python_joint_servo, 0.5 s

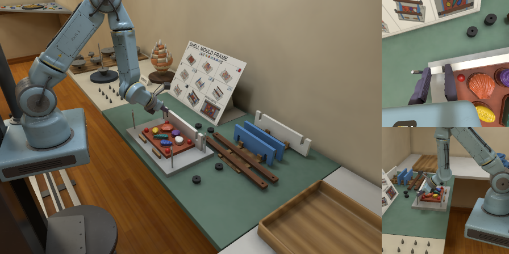R joints -11 39 -17 141 139 59 -2, 520 21 86, 72 19 -67, 25 -97 -1, 28. Torso joints 510. Base. Camera 265 -961 657, 29 79 -55, 94 -35 0
arm.servo_j([-0.201, 0.684, -0.298, 2.465, 2.419, 1.038, -0.032])
arm.gripper.move(0.028)
torso.move(0.510)
base.move(0.000, 0.000, 0.000)

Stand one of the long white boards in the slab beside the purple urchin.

arm.servo_j([-0.189, 0.592, -0.303, 2.477, 2.388, 0.951, 0.026])
arm.gripper.move(0.024)
